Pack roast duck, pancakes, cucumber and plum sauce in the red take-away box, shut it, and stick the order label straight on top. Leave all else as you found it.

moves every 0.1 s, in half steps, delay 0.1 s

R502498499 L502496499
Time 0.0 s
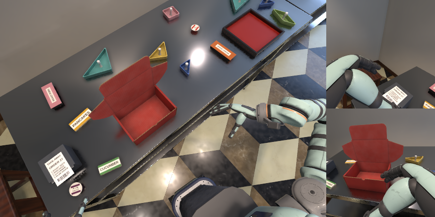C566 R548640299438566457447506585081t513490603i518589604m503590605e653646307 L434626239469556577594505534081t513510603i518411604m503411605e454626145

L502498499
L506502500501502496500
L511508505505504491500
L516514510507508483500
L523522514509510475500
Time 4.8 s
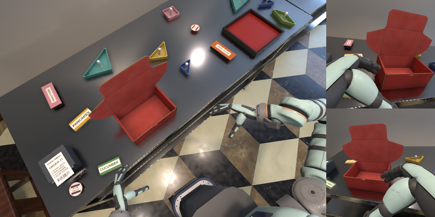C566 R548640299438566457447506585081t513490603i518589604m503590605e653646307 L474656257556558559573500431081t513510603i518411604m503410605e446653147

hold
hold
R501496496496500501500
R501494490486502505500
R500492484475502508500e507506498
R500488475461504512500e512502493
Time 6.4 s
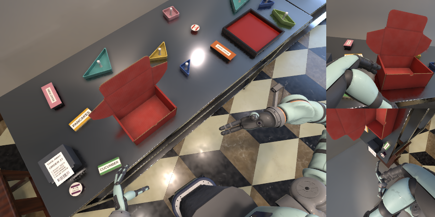C566 R551613292423439479443579479081t513490603i518589604m503590605e663651300 L474656257556557559573500431081t513510603i518411604m503410605e447653147

R527470569332502509500
R529488578327500511500
R528508580326498515500
R529528578329500518500
R530544574333502521500
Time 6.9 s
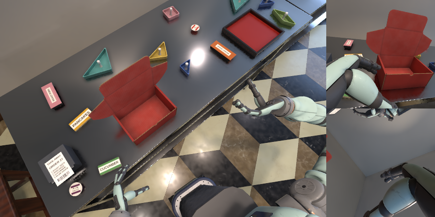C566 R559613318429487569441458431081t513490603i518589604m503590605e671652293 L474656257556557559573500431081t513510603i518411604m503410605e447653147

R530558564337506527500e518494480
R530568551345510529500e520494480
R529572537355516529500e517494484
R530574527369520527500e512492485 Le499498502
R529574516379524526500e510490484
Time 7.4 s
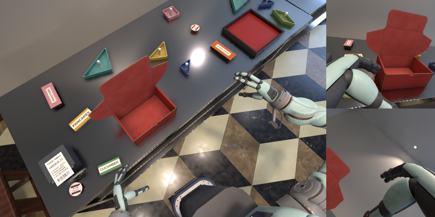C566 R566632330428553545458415533081t513490603i518589604m503590605e675651288 L475656257556557559573500431081t513510603i518411604m503410605e447653147

R527570507390528522500
R527562499404528518500
R525556492420528514500
R522546489433526509500
R518536488448520507500
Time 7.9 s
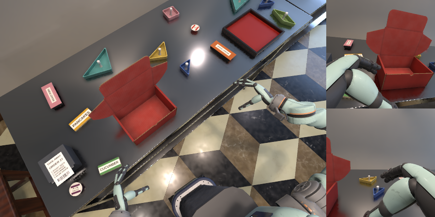C566 R573651330423563507488474596081t513490603i518589604m503590605e678649285 L475656257556558559573500431081t513510603i518411604m503410605e447653147

R513526491462516504500
R508516492475512501500
R505506495
R503498497498500499500
hold
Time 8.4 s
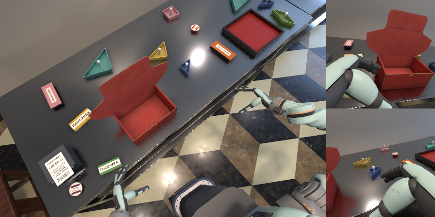C566 R575657329421562499499500600081t513490603i518589604m503590605e679647283 L474656257556558559573500431081t513510603i518411604m503410605e447653147

R501498498500500500500
R501498498
L501498498
R502498499 L501500498
Re500494500 Le500500500
R501498498e501486498 Le502496499
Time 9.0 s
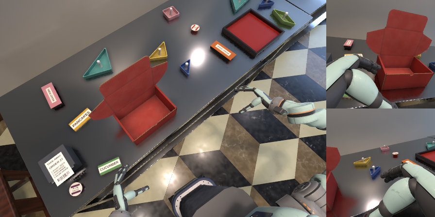C566 R575657329421562499499500600081t513490603i518589604m503590605e679647283 L474656257556558559573500431081t513510603i518411604m503410605e447653147

Re503478497 Le503494497
Re503476497 Le503494497
R502500499e503472495 Le505492497
R502502499e503478497 L501502498e505496497
Re501482498 Le507496498
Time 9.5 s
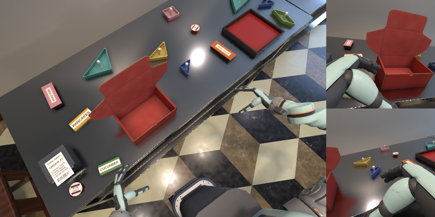C566 R575657329421562499499500600081t513490603i518589604m503590605e680642282 L475656257556557559572500431081t513510603i518411604m503410605e447651146

Re500488500 Le507496498
Re501492498 Le509494496
Re499498498 Le509496496
Re499498498 L501496498e511494497
Re497500495 Le511494497
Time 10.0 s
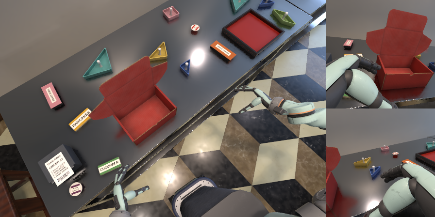C566 R575657329421562499498500600081t513490603i518589604m503590605e680638282 L475656257556557559572500431081t513510603i518411604m503410605e450650145

R502496499e497500495 Le514494495
Re498498493 Le511494497
Re497498495 L501496498e509494496
Re499498496 Le507494496
R501494498e499496496 Le507494498
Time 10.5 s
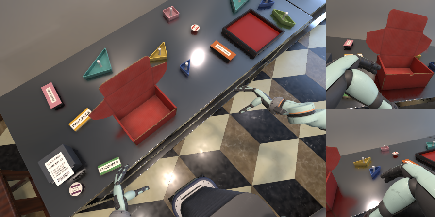C566 R575657329421562499498500600081t513490603i518589604m503590605e679638280 L474656257556557559573500431081t513510603i518411604m503410605e453648144

hold
hold
hold
hold
hold
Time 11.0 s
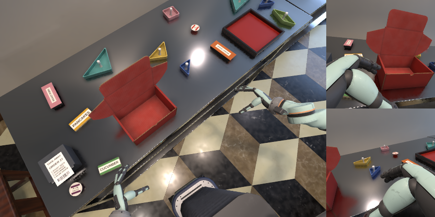C566 R575657329421562499499500600081t513490603i518589604m503590605e679638280 L474656257556558559573500431081t513510603i518411604m503410605e454647144

B502500501
B510501503
B522501508
B536502513
B547503517
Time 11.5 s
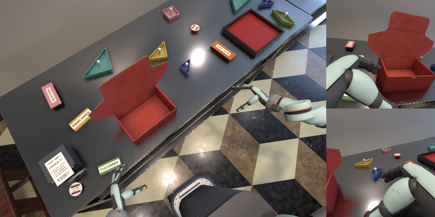C566 R571655332421561498497499600081t513490603i518589604m503590605e676638285 L471655259555557561574501433081t513510603i518411604m503410605e452647146

B555504519
B559504521
B559504521
B555504520
B547503517
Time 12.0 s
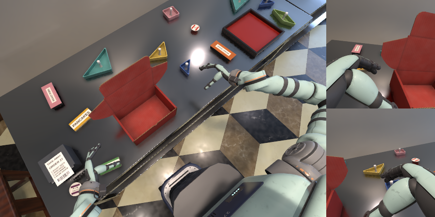C566 R539657359422562491489500599081t513490603i518589604m503590605e651638316 L446657279551558564579500438081t513510603i518411604m503410605e438647161

B537502513
B525501509
B511501504
hold
hold
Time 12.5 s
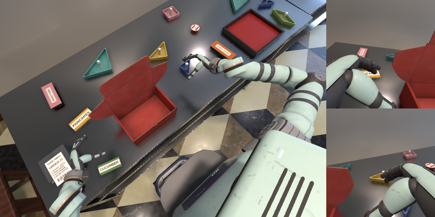C566 R525657369422562489486500599081t513490603i518589604m503590605e636637333 L434656286548558566581500441081t513510603i518411604m503410605e430647169

hold
hold
hold
hold
hold
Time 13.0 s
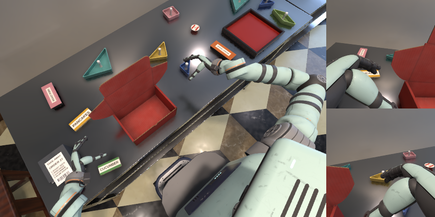C566 R526657369422562489486500599081t513490603i518589604m503590605e635638333 L435656285548558566581500441081t513510603i518411604m503410605e429647169

hold
hold
R519504507499506498500t500505501i500495501m500495500 L493504502497500503500t500495501i500505501m500505500
R536512520498514493500 L478512513495502505500
R552520531499522489500i500495501m500495500 L466518520494502507500i500505501m500505500
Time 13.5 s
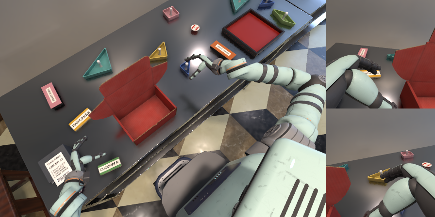C566 R529657370423563491489501599081t513492604i518586605m503587605e636637332 L434657285548559565581500441081t513508604i518414605m503413605e429647170

R564524538497528487500t500505501m500499500 L459522522491502510500t500495501m500501500
R575526543495532486500t500513501i500493501m500497500 L452526524488502513500t500486502i500508502m500504501
R581528545496532484500t500503501i500499500m500499500 L447530527486502515500t500497500i500501500m500501500
R583530547496534482500t500508501i500495501m500496500 L445532529486502515500t500490501i500506501m500504500
R583530547496534482500t500494499i500503499m500499500 L442532530486502515500t500506499i500497499m500501500
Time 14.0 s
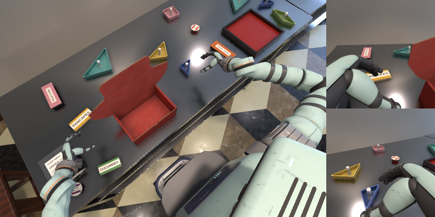C566 R548666382431572508516504599068t513501606i518580606m503583605e643633327 L421666293543570557579502438067t513498605i518420606m503417606e425647178

R581530547496534484500 L442534532486504515500
R581530547496534484500m500501500 L442534532486504515500m500499500
R583530547496536482500e502494499 L442534530486502515500
R582530549496536482500e497496505 L442532530486502515500
R582530549496534482500e497500505 L445532529488502515500
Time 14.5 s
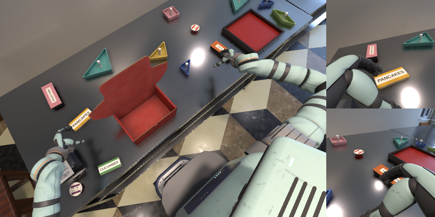C566 R571675396448582525548503588073t513496605i518583605m503582605e645631324 L404676301534582545576504435073t513503605i518418606m504418606e422648192

R579530546496534484500e494508507 L447532527488502515500
R573526543498532485500e489512511 L452526524488502513500
R566524539498528485500 L461524521491500510500
R552518531497522489500 L471516515494500509500
R536510520498516491500 L479508509496500507500
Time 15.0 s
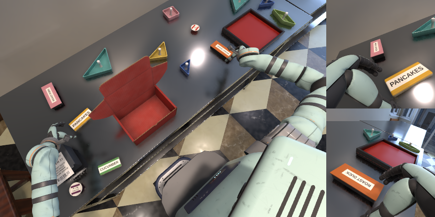C566 R591684408468589533570498571074t513496604i518583605m503583605e643633327 L391685308526590535574505433073t513503605i518418606m504418605e421650206

R519504507
L499498498499500502500
R501496496
hold
hold
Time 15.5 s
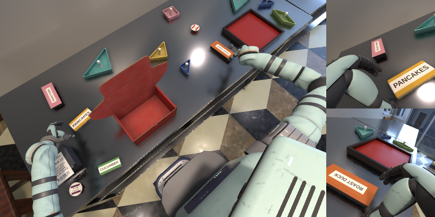C566 R595685410473590534574497568074t513496604i518583605m503583605e642634327 L389686309524591533574506433073t513503605i518418606m504418605e421650209

hold
R501494498 L498498499
R501492498
hold
hold
hold
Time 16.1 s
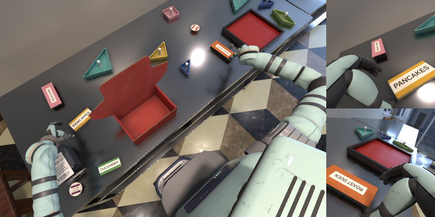C566 R595685411473590534574497568074t513496604i518583605m503583605e642634328 L389686310524591533574506433073t513503605i518418606m504418605e421650210

R494502513 L505506512
R488508530 L511514528
R485512541 L514522541
R483516547 L515524545
R483516547 L517524544
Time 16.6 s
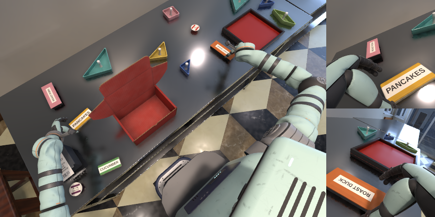C566 R592687418473590534574497568074t513496604i518583605m503583605e637639331 L391690317524591533574505432073t513503605i518418606m504418605e423652215

R484516543 L517526536
R487520532 L514526526
R488524520 L512526518
R491524510 L508526508
R495524505 L507522504
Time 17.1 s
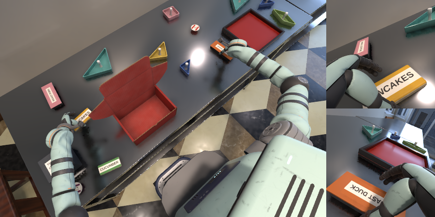C566 R588694428473590534574497568074t513496604i518583605m503583605e627647336 L395698326524591533574505432073t513503605i518418606m504418605e427655225

R498522501 L504512501
R498520499
R498510499
hold
hold
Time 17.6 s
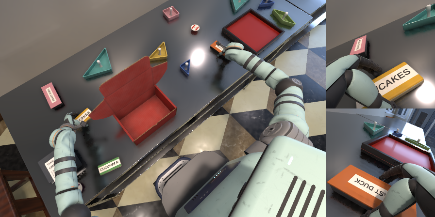C566 R587700429473590534574497568074t513496604i518583605m503583605e624651337 L395701326524591533574506433073t513504605i518418606m504418605e428656226

hold
Rt500505500i500494500m500495500 Lt500496500i500504500m500505500
hold
Rt500505500i500494500m500495500
Rt500504500i500494500m500495500 Lt500495500i500503500m500505500
Rt500505500i500494500m500495500 Li500503500m500505500
Ri500494500m500495500 Lt499495500i500504500m500505500
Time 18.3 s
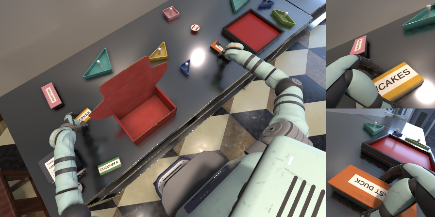C566 R587700429473590534574497568060t513502605i518574605m504576605e624651337 L395701326524591533574506433064t513500605i518423606m504423605e428656226

Rt500504500i500494500m500495500 Lt499495500i500503500m500505500
Rt500504500i500501500m500495500 Lt499495500i500504500m500505500
Rt500499500i500501500m500495500 Lt499495500m500505500
Rt500499500m500495500 L499500496t499495500i500504500m500505500
Rm500498500 Lt499495500i500504500m499505500
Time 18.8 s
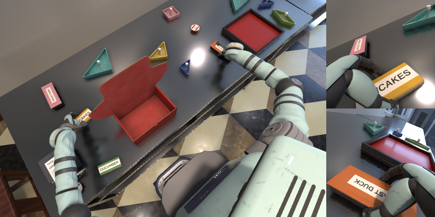C566 R587700429473590534574497568052t513506605i518572605m504569605e624651337 L395701326523591533574506433055t513495605i518427606m504428605e428656226

Rt500506500i500497500m500500499 Lt499499500i500499500m499500500
Rt500511500i500494500m500499500 Lt500495500i500502500m499501500
Rt501514500i500492500m500498500 Lt500490500i500505500m500503500
Rt501511500i500493500m500496500 Lt500488500i500507500
Rt501511499i500492500m500494499
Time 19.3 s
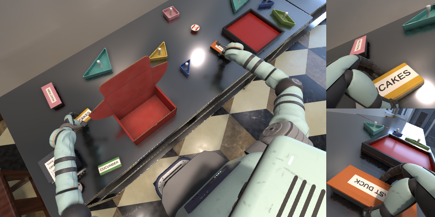C566 R587700429473590534574497568049t513508605i518570605m504569605e624651337 L395701326523591533574506432053t513494605i518429606m504429605e428656226

R499494498 Lt500489499i500507499m500505499
R499490498m500495499 L499498496
R499482498 L499494496
R499468496 L499486496
R495452488500496500500 L501474496
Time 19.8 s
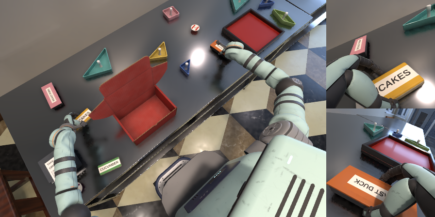C566 R587698429473590534574497568048t513508604i518570605m504568605e624651337 L395700326524591533574505433052t513493604i518429605m504429605e428656226

R485436477502492501500e521466499 L501462496
R469436461500484500500e526462497 L501452488
R450450441500474500500e527468491 L504446476
R437462427500468500500 L508448461
R434464422500466500500 L511452445501498498500
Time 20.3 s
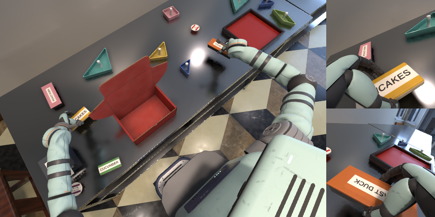C566 R578684419468590530562496578048t513508604i518570605m504568605e631642335 L396689323523591533574506433052t513494604i518429605m504429605e425653222

R434466422500464500500 L512460433
R433466424498464501500 L513462429500498500500
R433466424498464501500 L519460430
R433466424500466500500 L524460434501498498500
R433466424500466500500 L533460438499498498500
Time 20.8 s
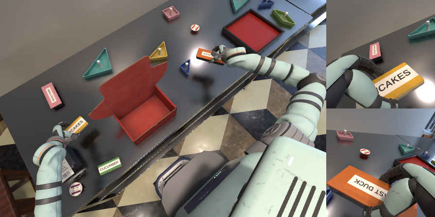C566 R560676398460590518534496594048t513508604i518570605m504568605e636636333 L400678306522591534575506434052t513494604i518429605m504429605e421648204

R433466424498464501500 L540458444498498499500
R433464426498464501500 L548458451500496500500
R433466426500464500500 L555460457501496498500
R433466424499464502500 L559462464499496498500
R433466424499466502500 L564462470499496498500
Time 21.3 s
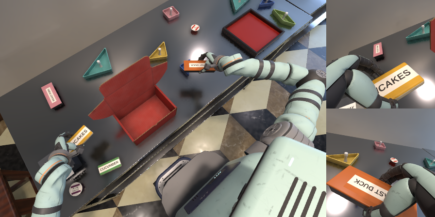C566 R539666376456590503499496600048t513508604i518570605m504568605e632634336 L414667291521591535578506438052t513494604i518429605m504429605e420639187

R433466426500466500500 L565462474501496498500
R431466426498464499500 L564464476500496500500
R434466428498466501500 L558468476500496500500
R441468434499468502500 L551472481
R451474443499474502500 L542476484501498498500
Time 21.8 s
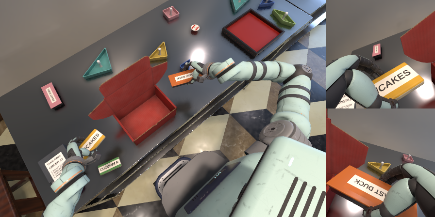C566 R523659358457590491471496596048t513508604i518570605m504568605e623636343 L429659286520591536580506441052t513494604i518429605m504429605e420634185

R463480459499482502500 L530482487
R480486476500488500500 L519488493
R493492488 L509494496498500499500
L503496497
hold
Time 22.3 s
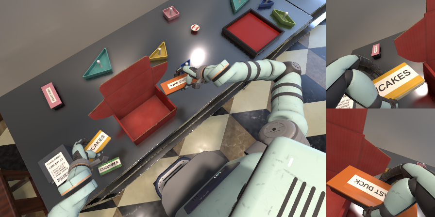C566 R516656350459590486459496591048t513508604i518570605m504568605e616637347 L434656284520591536581505441052t513494604i518429605m504429605e419631185

R502496499
hold
hold
L504496499
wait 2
R503496497
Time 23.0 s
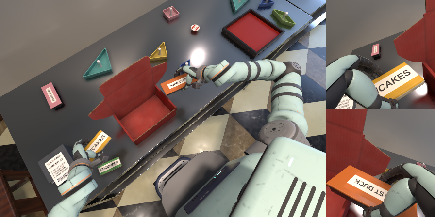C566 R516656350459590486459496591048t513508604i518570605m504568605e616637347 L435656284520591536581505441052t513494604i518429605m504429605e419631185

hold
B499500500
R502498499 B490500500
B476499499
R509492490 B463498498
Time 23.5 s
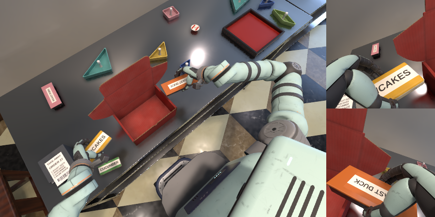C566 R517657349459590485459497591048t513508604i518570605m504568605e617637345 L435657283520591535581504441052t513494604i518429605m504429605e420631184

B457498498
B459499498
B471499498
R489502511498500499500
Lt502488500i499506500m500504500
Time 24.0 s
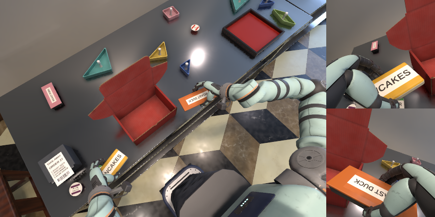C566 R535654331458590487460495592048t513508604i518570605m504568605e631637330 L452655265519591536580507441052t513494604i518429605m504429605e433631170

hold
hold
hold
Lt500489499i500507500
hold
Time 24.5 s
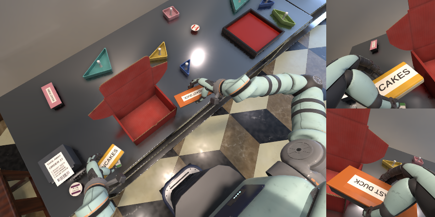C566 R531656335459590485460497592048t513508604i518570605m504568605e631637330 L448657270521591535580505441052t514493605i517429605m504429605e433631170

hold
hold
Rt502511499i499493499
R495498503
R485500494500498500500 Lt499489500
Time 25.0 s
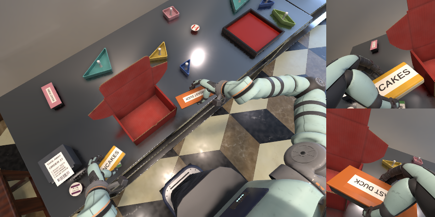C566 R531656335459590485460496592048t513508604i517570605m504568605e631637330 L449657269520591535580505441052t514493605i517429605m504429605e433631170

R468504489500494500500
R446508492502492501500
R427514493500490500500
R415518494500488500500
R409518492500488500500
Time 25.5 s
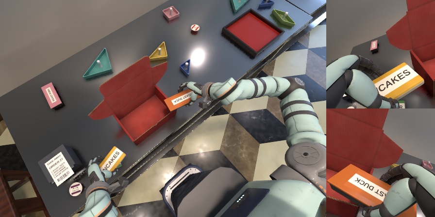C566 R517659333460590482454497589048t514508604i517570605m503568605e618643333 L449656268520591535580505441052t513493605i517429605m504429605e433631170

R407518492499488502500
R409518490499488502500t499511500
R410518488501488502500
R412518489501488502500
R421516493499488502500
